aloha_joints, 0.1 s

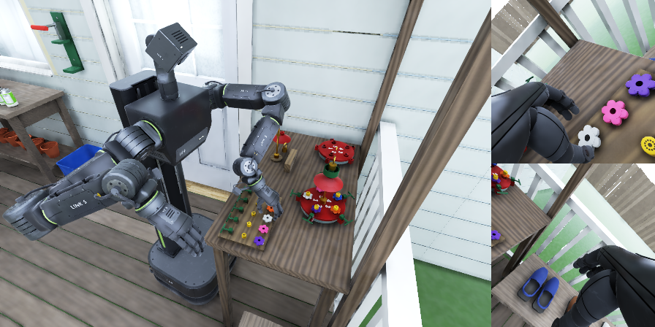R joints 142 98 -115 125 88 -81 19, 402 -381 248, 0 0 -100, 99 17 0, 81, tips 13 -10 103, 18 89 104, 3 90 105, -11 90 102, -24 88 86. L joints 103 5 -119 105 55 -70 114, 485 -53 51, 3 0 -100, -100 -2 -3, 44, tips 13 -11 104, 20 -67 106, 5 -68 105, -8 -34 56, -18 -33 50. Torso joints 676. Base. Camera 711 -630 774, -38 68 -62, 88 48 0
[1.792, 0.093, -2.085, 1.836, 0.953, -1.229, 1.993, 0.55, 0.013, -0.011, 0.104, 0.020, -0.067, 0.106, 0.005, -0.068, 0.105, -0.008, -0.034, 0.056, -0.018, -0.033, 0.050, 2.483, 1.712, -2.007, 2.185, 1.537, -1.413, 0.338, 1.00, 0.013, -0.010, 0.103, 0.018, 0.089, 0.104, 0.003, 0.090, 0.105, -0.011, 0.090, 0.102, -0.024, 0.088, 0.086, 0.676, 0.000, 0.000, 0.000]

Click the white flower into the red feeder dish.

[1.757, 0.090, -2.107, 1.826, 0.914, -1.223, 2.014, 0.55, 0.013, -0.011, 0.104, 0.020, -0.068, 0.106, 0.005, -0.068, 0.106, -0.008, -0.034, 0.056, -0.017, -0.033, 0.050, 2.483, 1.711, -2.007, 2.185, 1.537, -1.413, 0.338, 1.00, 0.013, -0.010, 0.103, 0.018, 0.089, 0.104, 0.003, 0.090, 0.105, -0.011, 0.090, 0.102, -0.024, 0.088, 0.086, 0.676, 0.000, 0.000, 0.000]
